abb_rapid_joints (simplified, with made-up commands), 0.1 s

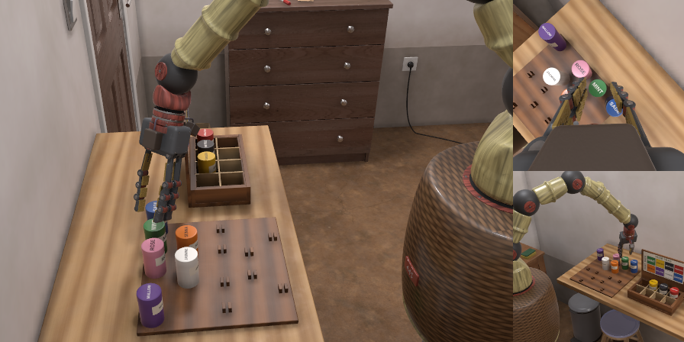R joints 25 34 34 71 36 40 -101, 698 -195 125, 26 30 -92, 74 -67 -1, 51. Torso joints 355. Base. Camera 622 752 809, -12 -83 -54, -99 15 0
MoveAbsJ [25.2,33.9,33.9,70.9,36.3,40.5,-101.1], v10, fine, tool0;
g_MoveTo 51.0;
Set_torso [355.3];
Set_base [0.0,0.0,0.0];

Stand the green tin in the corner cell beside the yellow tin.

MoveAbsJ [25.3,34.2,34.4,70.7,37.3,39.8,-102.2], v50, fine, tool0;
Set_base [0.0,-0.1,0.0];
